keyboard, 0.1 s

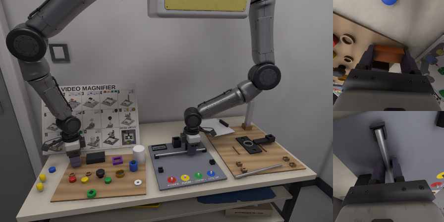R 116 556 794, 0 100 0, 23 0 -97, 21. L -391 557 731, 1 100 1, -37 0 93, 64. Base. Camera 584, 0 41 91, 100 -1 0

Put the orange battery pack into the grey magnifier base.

R> d1 r7 L> x8
